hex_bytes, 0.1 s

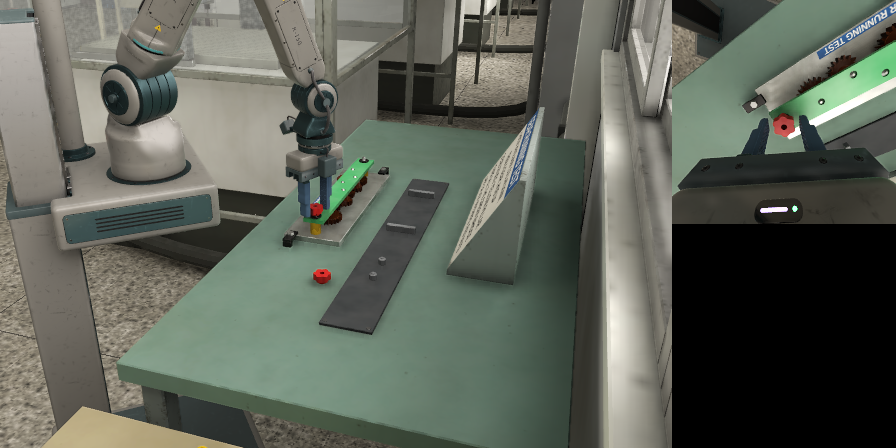R -43 562 1255, -1 100 0, 71 0 71, 43. Base. Camera 632, 0 43 90, 100 0 0

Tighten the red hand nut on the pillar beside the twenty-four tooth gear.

8008008008008008009BF800800800
